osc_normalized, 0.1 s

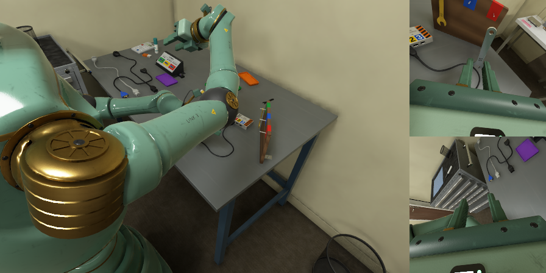R 528 171 348, -16 86 -49, 82 -17 -55, 40. L 529 -56 100, 48 -76 -43, -79 -59 15, 19. Base. Camera 46 -457 660, 52 50 -69, 70 -71 1

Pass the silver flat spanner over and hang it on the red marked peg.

[0.000, 0.000, 0.000, 0.000, 0.000, 0.000, 0.27, 0.061, -0.108, -0.042, 0.094, -0.018, -0.019, 1.00, 0.000, 0.000, 0.000]
